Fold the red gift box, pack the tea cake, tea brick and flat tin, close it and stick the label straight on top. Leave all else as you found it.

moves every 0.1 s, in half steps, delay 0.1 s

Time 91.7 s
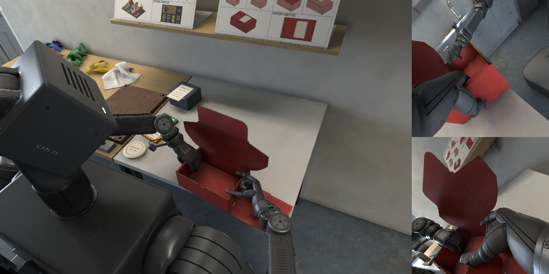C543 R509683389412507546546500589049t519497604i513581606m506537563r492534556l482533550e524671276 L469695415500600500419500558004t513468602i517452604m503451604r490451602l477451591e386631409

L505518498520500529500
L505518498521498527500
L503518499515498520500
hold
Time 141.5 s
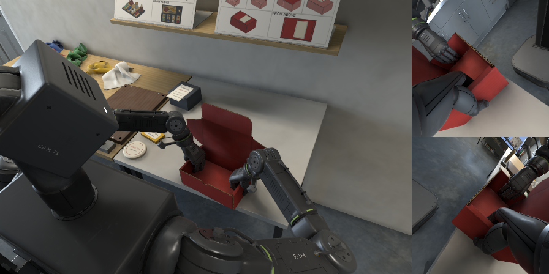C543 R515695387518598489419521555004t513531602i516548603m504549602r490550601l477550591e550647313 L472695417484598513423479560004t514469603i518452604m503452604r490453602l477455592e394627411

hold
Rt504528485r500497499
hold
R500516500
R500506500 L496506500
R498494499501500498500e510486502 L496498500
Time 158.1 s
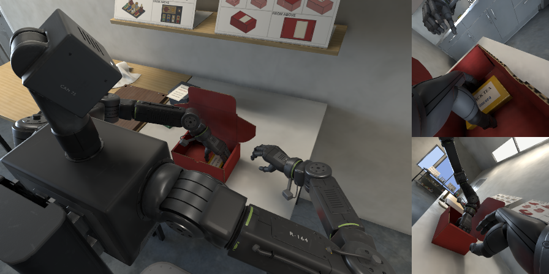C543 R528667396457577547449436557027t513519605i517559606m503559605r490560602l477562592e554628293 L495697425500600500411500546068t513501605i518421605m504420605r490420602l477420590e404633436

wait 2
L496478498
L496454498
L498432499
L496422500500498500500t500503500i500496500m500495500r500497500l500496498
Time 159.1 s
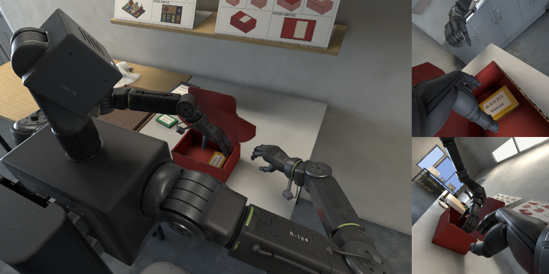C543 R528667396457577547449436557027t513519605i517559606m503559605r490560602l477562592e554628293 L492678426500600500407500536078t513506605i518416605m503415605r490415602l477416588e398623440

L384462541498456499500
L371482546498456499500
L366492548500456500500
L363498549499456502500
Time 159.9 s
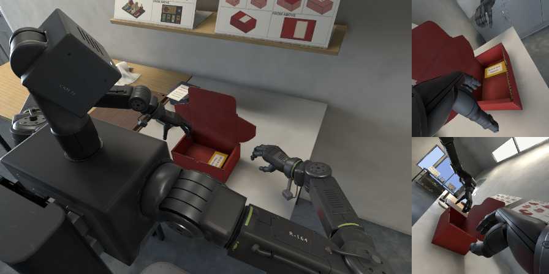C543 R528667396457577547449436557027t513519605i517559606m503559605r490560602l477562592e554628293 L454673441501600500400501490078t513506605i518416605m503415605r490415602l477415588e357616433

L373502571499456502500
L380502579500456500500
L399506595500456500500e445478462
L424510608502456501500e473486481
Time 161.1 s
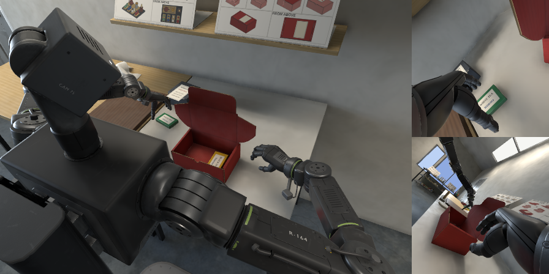C543 R528667396457577547449436557027t513519605i517559606m503559605r490560602l477562592e554628293 L439682490500600498430499429078t513506605i518416605m503415605r490415602l477415588e361618435

hold
hold
hold
hold
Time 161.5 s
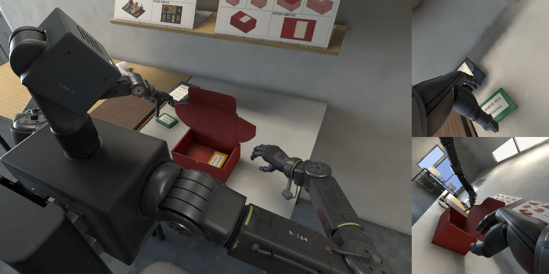C543 R528667396457577547448436557027t513519605i517559606m503559605r490560602l477562592e554628293 L440682493500600499432500426078t513506605i518416605m503415605r490415602l477415588e364619436

hold
hold
L494536504503498499500
L488570508503494499500e515524500
L488586508
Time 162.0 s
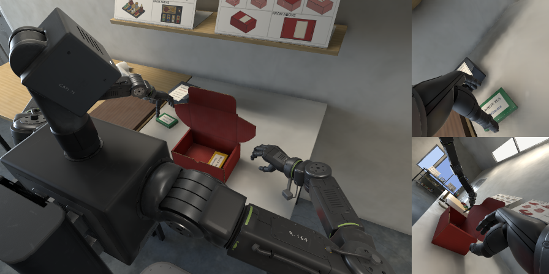C543 R528667396457577547449436557027t513519605i517559606m503559605r490560602l477562592e554628293 L440686494500600500433500426078t513506605i518416605m503415605r490415602l477415588e365621436

L491578505
L496556500
L496540498
hold
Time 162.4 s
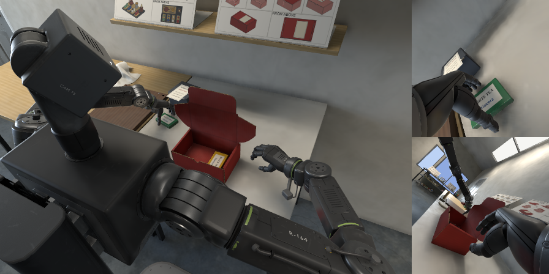C543 R528667396457577547449436557027t513519605i517559606m503559605r490560602l477562592e554628293 L439697494500600501434501425078t513506605i518416605m503415605r490415602l477415588e367625436

L498512499
hold
Lt500498500i500503500m500503500r500502500l500501500
Lt500492500i500509500m500508500r500508500l500505502
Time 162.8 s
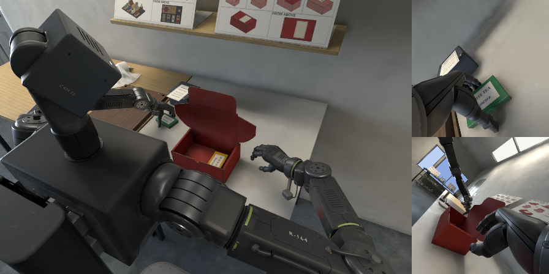C543 R528667396457577547449436557027t513519605i517559606m503559605r490560602l477562592e554628293 L439698494500600501434501425077t513506605i518416605m503415605r490415602l477416588e368626435

Lt500489500i500512500m500512500r500511500l500507503
Lt500489500i500512500m500512500r500511500l500506503
Lt500490500i500505500m500510500r500505500l500510502
Lt500496500i500504500m500505500r500505500
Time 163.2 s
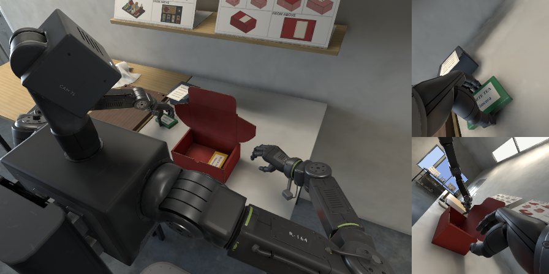C543 R528667396457577547449436557027t513519605i517559606m503559605r490560602l477562592e554628293 L439698494500600501434501425056t513497605i518428605m504428605r490427602l477424591e368626436

Lt500496500m500499500r500506500l500507501
Lt500488500i500507500m500501500l500503500
Lt501479499i499510500m500503500r500502500
Lt501476498i499511499m500504500
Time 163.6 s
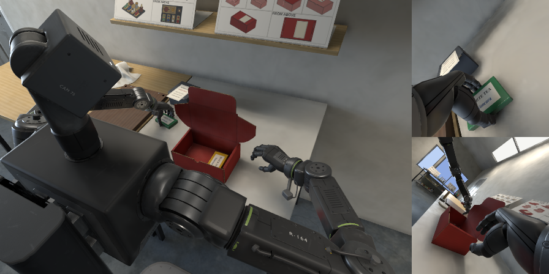C543 R528667396457577547449436557027t513519605i517559606m503559605r490560602l477562592e554628293 L439698494500600501434501425054t513496605i518430606m504429605r490430603l477431592e368626436

Li499512499m500505500r500502499l500501500
Lm500505499
L498500499
L498492499r500503500l500501500
L498478499
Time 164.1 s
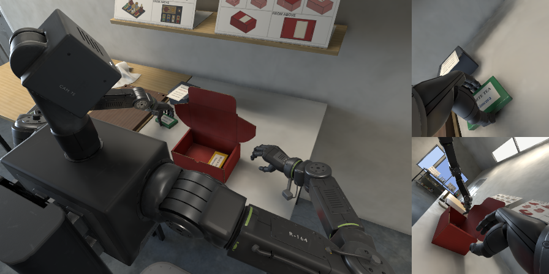C543 R528667396457577547449436557027t513519605i517559606m503559605r490560602l477562592e554628293 L439698494500600501434501425053t513495605i517429606m503429605r489429602l477432592e368626436

L499452497
L499432497
L499440497
hold
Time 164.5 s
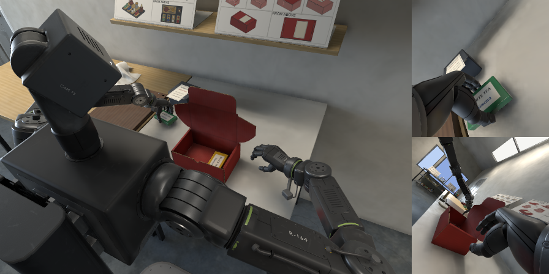C543 R528667396457577547449436557027t513519605i517559606m503559605r490560602l477562592e554628293 L439690494500600501434501424053t513495605i517429606m503429605r489429602l477432592e365622436

L499482497
Lt499478497
hold
hold
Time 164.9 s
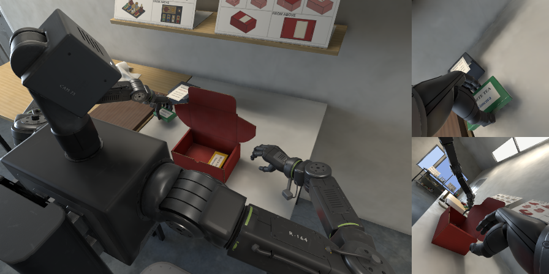C543 R528667396457577547449436557027t513519605i517559606m503559605r490560602l477562592e554628293 L439688494500600501434501425053t513495605i517429606m503429605r489429602l477432592e365622436

L499458497500514500500
L497422492500530500500
L486402467500542500500
L476410436500548500500
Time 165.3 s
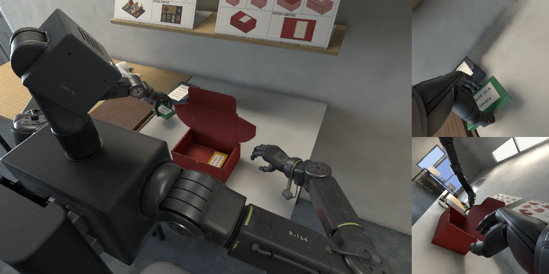C543 R528667396457577547449436557027t513519605i517559606m503559605r490560602l477562592e554628293 L439682494500600501429501430053t513495604i517429606m503429605r489429602l477432592e363620436

L466436407498550499500
L460462387498550499500e425470463
L456482376497550501500
L456494370497550501500
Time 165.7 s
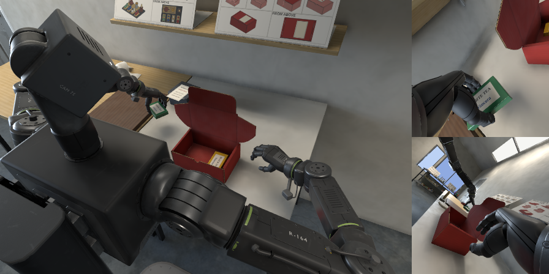C543 R528667396457577547449436557027t513519605i517559606m503559605r490560602l477562592e554628293 L433672478500600501412501453053t513495604i517429606m503429605r489429602l477432592e350613430

L472498366497550501500
L491500366497552501500
L525500375497552501500
L556500387497552501500
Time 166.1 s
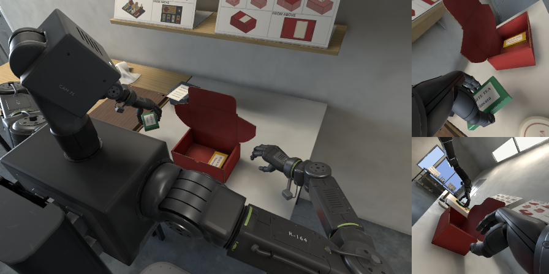C543 R528667396457577547448436557027t513519605i517559606m503559605r490560602l477562592e554628293 L431672459500600501402500478053t513495604i517429606m503429605r489429602l477432592e343611424

L585500402497550501500t499478498i501513499r501503500
L601500414498550499500
L610498428498550499500e594522554
L617498437498550499500e606518556
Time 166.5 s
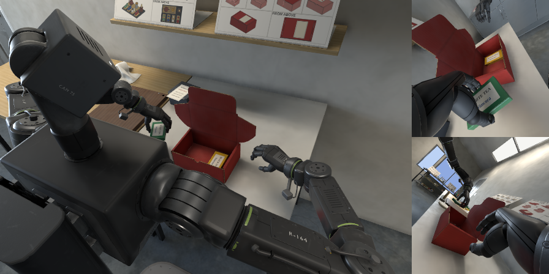C543 R528667396457577547449436557027t513519605i517559606m503559605r490560602l477562592e554628293 L445672445500600500400500505053t512495604i518430606m503429605r490428602l477432592e352615430

L622498446498550499500
L625498454500550500500
L627498457500550500500
L621504463501548498500t502478498l499500500
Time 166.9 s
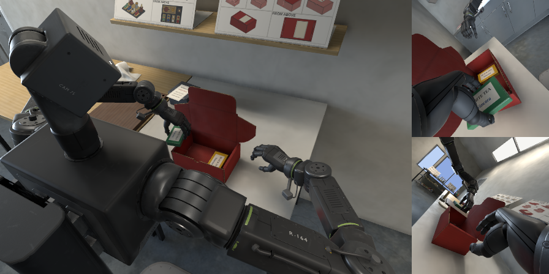C543 R528667396457577547448436557027t513519605i517559606m503559605r490560602l477562592e554628293 L462673439499600500404499528053t511495604i518430606m504429605r490428602l477432592e365617437

L590540471501536498500
L552580482e569546499
L519614491e540554490
L502626496e525558485
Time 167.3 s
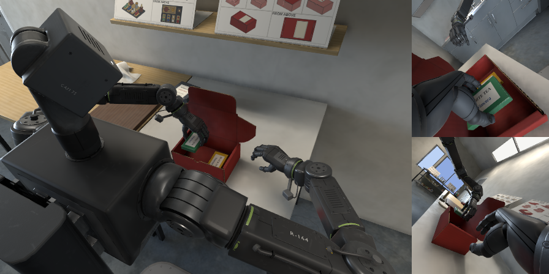C543 R528667396457577547449436557027t513519605i517559606m503559605r490560602l477562592e554628293 L476682435499600500411499546053t512495605i518430606m504429605r490429602l476432592e384624440

L496606498
L496578498
L496546498
L496526498t501483499i499509499m500504500r500502500
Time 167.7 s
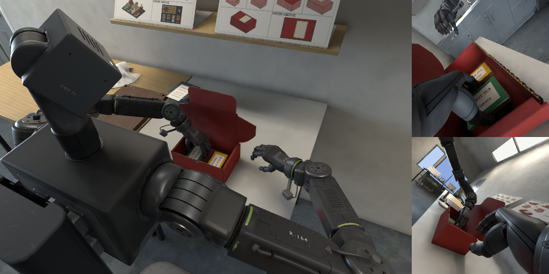C543 R528667396457577547449436557027t513519605i517559606m503559605r490560602l477562592e554628293 L476696435500600500411500546053t512495605i518430606m504429605r490429602l476432592e387630438

L496514500t500494500i500503500m500501500r500501500
Lt500501500i500499500m500499500r500499500
Lt500501500m500499500r500499500l500498500
Lt500502500i500498500m500498500r500498500
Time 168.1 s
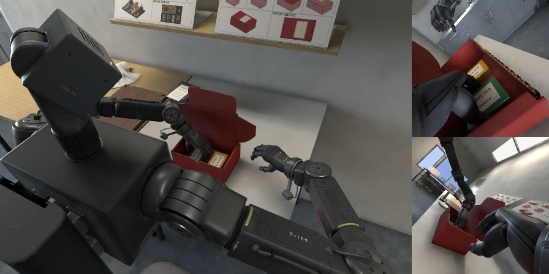C543 R528667396457577547449436557027t513519605i517559606m503559605r490560602l477562592e554628293 L476697435500600500411500546056t512497605i518428606m504428605r490428602l476432592e387631438

Lt500502500i500498500m500497500r500497500l500498500
Lt500505500i500493500m500493500r500493500l500493500
Li500491500m500491500r500493500l500488498
Lt500503500i500490499m500491500
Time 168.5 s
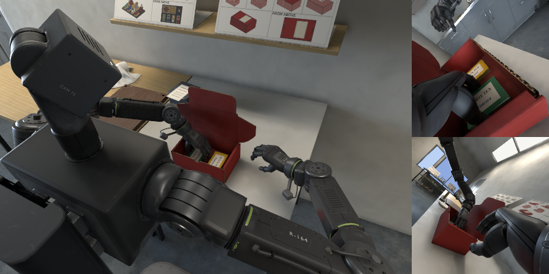C543 R528667396457577547449436557027t513519605i517559606m503559605r490560602l477562592e554628293 L476697435500600500411500545066t512501605i518422606m504423605r490421602l476423591e386631437

Li500497500m500493500l501495498
hold
Li499502500
Lm500499500
hold
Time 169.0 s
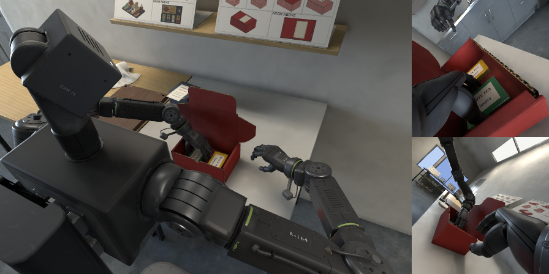C543 R528667396457577547449436557027t513519605i517559606m503559605r490560602l477562592e554628293 L476697435500600500411500546071t512502605i517420605m503417605r490420602l477419589e386631437

Lm499500500
hold
Lm500501500
L498496499
L498478499m500502501
L498454499
L498434499
L496422498m500501500
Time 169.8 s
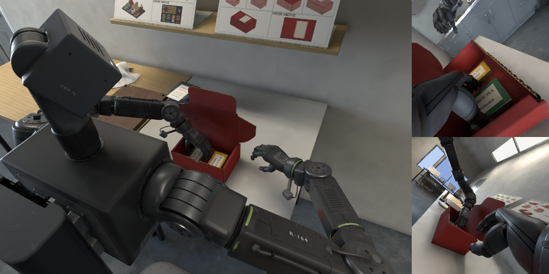C543 R528667396457577547449436557027t513519605i517559606m503559605r490560602l477562592e554628293 L476694435500600500411500545070t512502605i517420605m503419606r490419602l477419589e386630438

L491406500500494500500e481452513
L477394503498488499500e464444512
L443406509498484499500e432446504
L407432516498482499500e397456490
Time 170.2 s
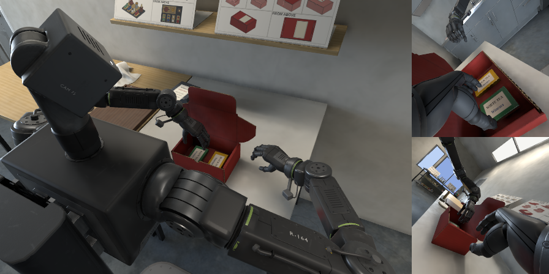C543 R528667396457577547449436557027t513519605i517559606m503559605r490560602l477562592e554628293 L473678436500600500409500541070t512502605i517420605m503420606r490419602l477419589e380621440

L377462523499482497500
L363482525499480497500
L358494527498480499500
L356500526498480499500
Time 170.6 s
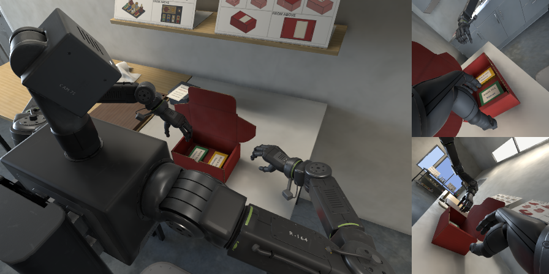C543 R528667396457577547449436557027t513519605i517559606m503559605r490560602l477562592e554628293 L454673439502600500405502532070t512502605i517420605m503420606r490419602l477419589e361617435

L356502526498482499500
L356504526498482499500
L358512527498480499500
L359526525498480499500
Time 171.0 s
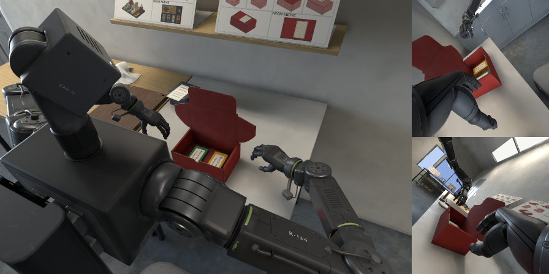C543 R528667396457577547449436557027t513519605i517559606m503559605r490560602l477562592e554628293 L436673443503600500403503523070t512502605i517420605m503420606r490419602l477419589e347614427

L365544526500480500500
L377556523500482500500
L411548516500486500500
L447530509
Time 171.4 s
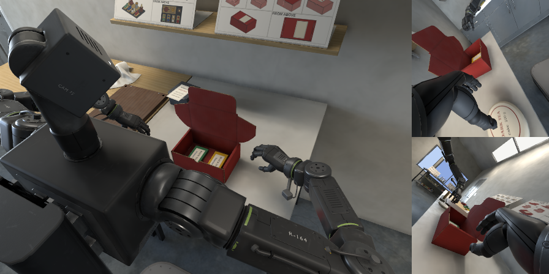C543 R528667396457577547448436557027t513519605i517559606m503559605r490560602l477562592e554628293 L414681446504600499401504512070t512502605i517420605m503420606r490419602l477419589e333610414

hold
hold
hold
hold
hold
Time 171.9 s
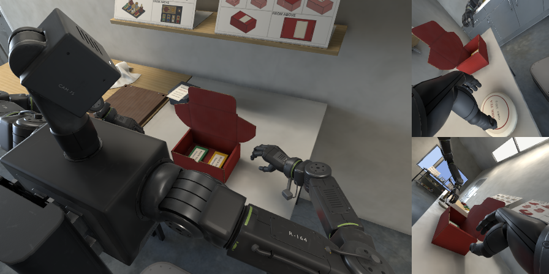C543 R528667396457577547448436557027t513519605i517559606m503559605r490560602l477562592e554628293 L411683447504600499401504511070t512502605i517420605m503420606r490419602l477419589e332610413

Lt500503500i500495499m500498499
Lt500513497i500485495m500490497r500494498l500498499
Lt500522491i500476489m500479492r500487496l500493496
Lt499523487i500478488m500477490r500476490l498482488
Lt500518487i500484489m500479489r500476488l498481485
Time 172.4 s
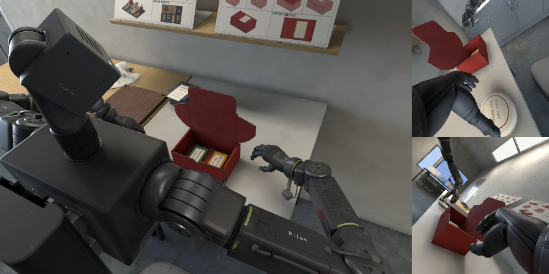C543 R528667396457577547448436557027t513519605i517559606m503559605r490560602l477562592e554628293 L411683447504600499401504511081t512522598i517398596m503402599r490407598l477412586e332610413

Lm500488491l497482484
Lm500494495r500492494
Lr500497497
L498506499t500498502i500503503m500503503r500504503l501502502
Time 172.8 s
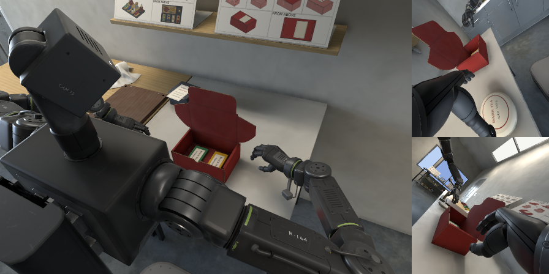C543 R528667396457577547448436557027t513519605i517559606m503559605r490560602l477562592e554628293 L411683447504600499401504511081t512531589i517390590m503390591r490390588l474395571e332610413

L498542499t500496504i500505504m500504504
L496580500i500505504m500505504
L496594500t500497503i500501501m500501501
L496584500t500498501i500502501m500501500r500501501
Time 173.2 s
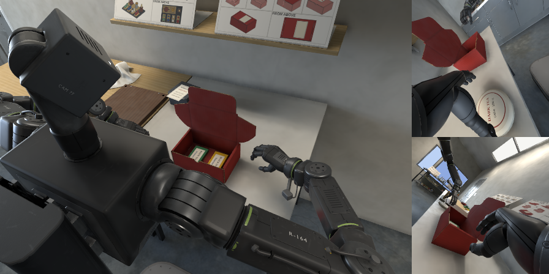C543 R528667396457577547449436557027t513519605i517559606m503559605r490560602l477562592e554628293 L411691447504600499401504511081t512527593i517395594m503394595r490394592l476400576e334613415

L496562498502500501500t500501499i500501501m500501501e520520518
L497542497t500499500i500503502e514510513
L499524497t500493504i500505503m500503502e509506509
Lt500498501i500501500m500501500
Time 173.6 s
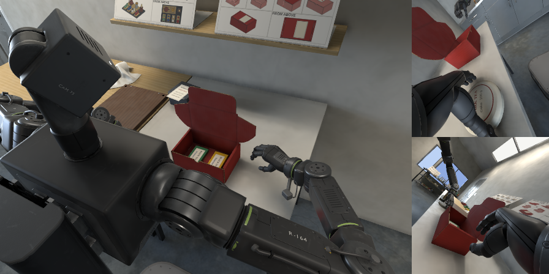C543 R528667396457577547448436557027t513519605i517559606m503559605r490560602l477562592e554628293 L411700447503600499401504511081t512525594i517398596m503395596r490395593l476400576e336615417

Li500498499
Lt500501500i500501501m500502502r500503502l500503503
Lt500495504i500508506m500508506r500509506l500508507
Lt500490506i500512508m500511508r500512508l500511509
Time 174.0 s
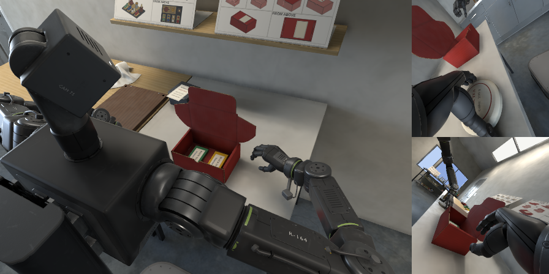C543 R528667396457577547448436557027t513519605i517559606m503559605r490560602l477562592e554628293 L411700447503600500401503511081t512524595i517398596m503397597r490396594l476402578e336616417

Lt500490506i500512507m500512507r500512507l501511508
Lt500490505m500513505r500512504
Li500507503m500508503r500505502
Lt501502498i500501500m500508502r500504501l500502501
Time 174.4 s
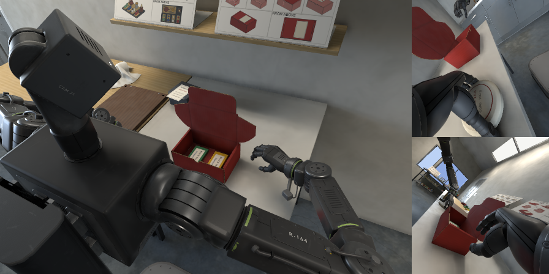C543 R528667396457577547449436557027t513519605i517559606m503559605r490560602l477562592e554628293 L411699447504600500401504511081t512519599i517409603m503404603r490412602l477414587e336616417

Lt501505496r500501500
Lm500508502
hold
hold
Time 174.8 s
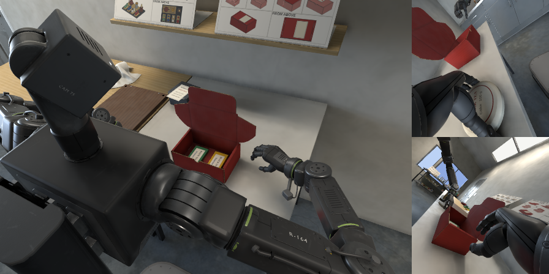C543 R528667396457577547449436557027t513519605i517559606m503559605r490560602l477562592e554628293 L411699447505600500401505511081t513523596i517410604m503406603r490413602l477415587e336616417

hold
Li501500500m501502500r500501500
Lt500493504i500505502m501504501r500502501
hold
Lm500504501
Lt499497501i500505502m500505501
Li500506502
L496504500
L496496500
L496482500
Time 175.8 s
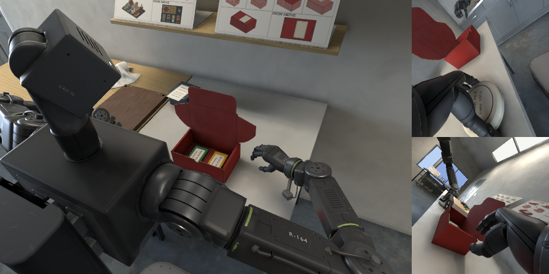C543 R528667396457577547449436557027t513519605i517559606m503559605r490560602l477562592e554628293 L411699447504600500401504511081t513520598i518411604m503406603r490413602l477415587e336616417

L496458498
L498436499
L499440497
L499460497t501496502i500506502
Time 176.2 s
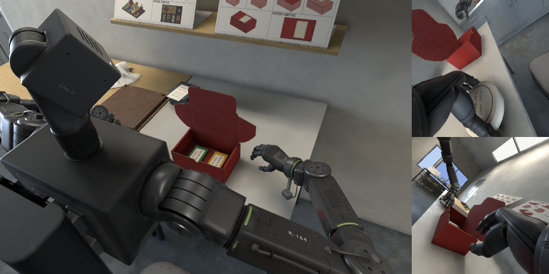C543 R528667396457577547448436557027t513519605i517559606m503559605r490560602l477562592e554628293 L411694447503600500401503511081t513520598i518411604m503410604r490414603l477415587e334612415

Lt501495502i499507502
Lt501493503m500501500
Lt500492503i499508502r500502500
Lt500492503i500509503m500502501
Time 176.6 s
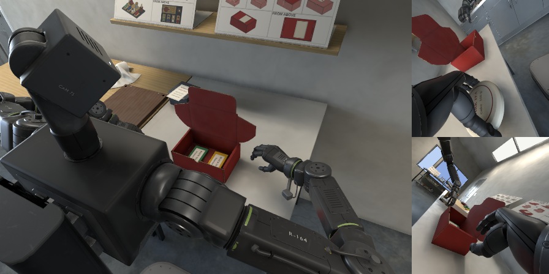C543 R528667396457577547448436557027t513519605i517559606m503559605r490560602l477562592e554628293 L411690447503600500401503511081t514518598i518411604m503411604r490414602l477415587e333612415

L501492498t499492503i500511503r500503501
L501456498500506500500t499492503m500503501r500504501
L508418497500510500500t499491503i499513503
L538402489500514500500
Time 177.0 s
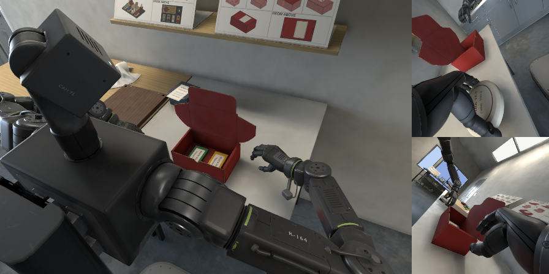C543 R528667396457577547448436557027t513519605i517559606m503559605r490560602l477562592e554628293 L411687447503600500401503512081t514518599i518411604m503411605r489413603l477415587e333610414

L574412479500516500500t499489504i499514504m500504501r501504501
L606442472500518500500
L625470467500518500500
L635486465500518500500e585526574
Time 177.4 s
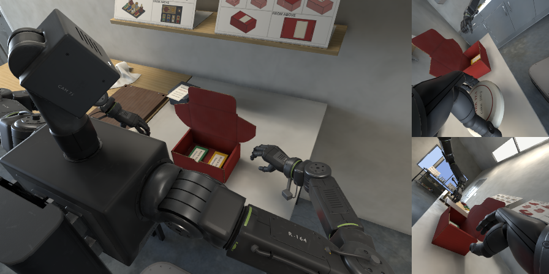C543 R528667396457577547448436557027t513519605i517559606m503559605r490560602l477562592e554628293 L422675445503600499402503520081t514519598i518412605m503412605r490414603l477415587e338612420

L638494462500516500500t499488504i499512503m500502500r501502500e595526575
L639496461500516500500
L639496461501516498500
L641498461501518498500
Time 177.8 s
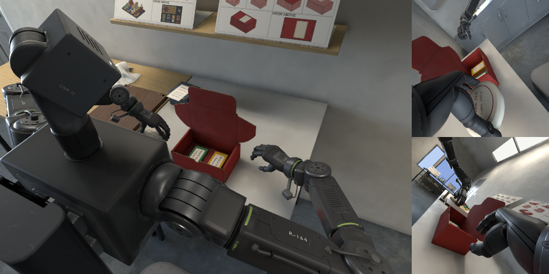C543 R528667396457577547448436557027t513519605i517559606m503559605r490560602l477562592e554628293 L443674440502600499404503529081t513518599i518412605m503411605r490414603l477415587e353616431

L641498461501518498500t498489504i499514503r501504501
L642498460501518498500
L641498461501516498500e638518535
L639498461501516498500e642514526
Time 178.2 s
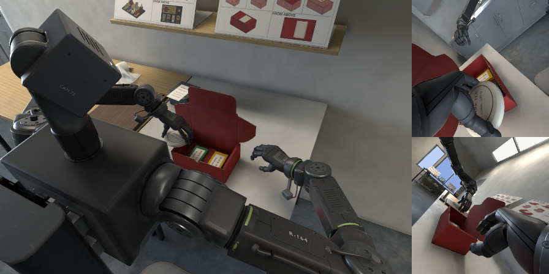C543 R528667396457577547448436557027t513519605i517559606m503559605r490560602l477562592e554628293 L465674435502600498408503538081t512519598i518413605m503412605r490414603l477415587e373620439

L634502463501516498500t500488504i499511502r501503500e638512515
L598530473
L557562482
L521592492
